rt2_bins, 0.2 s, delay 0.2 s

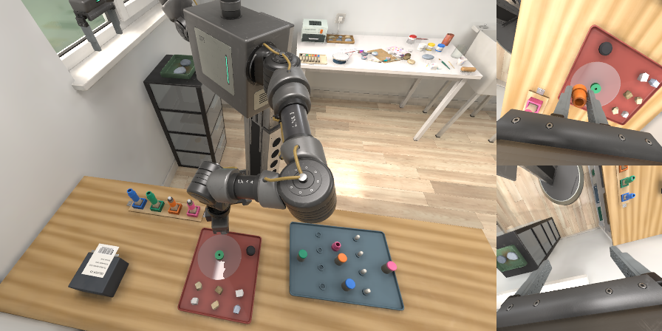R 390 -228 1352, 1 -9 -100, 79 61 -5, 110. L 397 370 927, 0 0 -100, 57 82 0, 27. Base. Camera 522 675 1646, -39 -50 -78, -78 63 -2

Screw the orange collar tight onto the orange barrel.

0 128 128 128 128 128 128 0 142 92 132 128 127 136 255 128 128 128
